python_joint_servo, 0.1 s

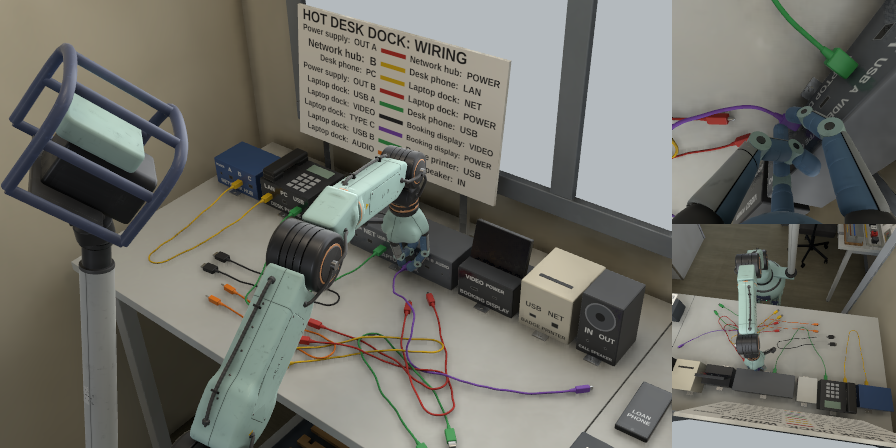R joints -11 33 54 -2 75 10, 636 121 48, 7 3 -100, 100 3 7, 18, tips 0 28 102, 15 2 148, -8 0 146. Torso joints 41. Base. Camera -488 -768 1179, 59 57 -58, 66 -75 -7
arm.servo_j([-0.196, 0.583, 0.945, -0.033, 1.300, 0.167])
arm.gripper.move(0.018)
arm.move_thumb(0.000, 0.028, 0.102)
arm.move_index(0.015, 0.002, 0.148)
arm.move_middle(-0.008, 0.000, 0.146)
torso.move(0.041)
base.move(0.000, 0.000, 0.000)

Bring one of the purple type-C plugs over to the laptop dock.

arm.servo_j([-0.193, 0.578, 0.954, -0.033, 1.294, 0.166])
arm.gripper.move(0.015)
arm.move_index(-0.006, 0.003, 0.140)
arm.move_middle(0.009, 0.000, 0.138)
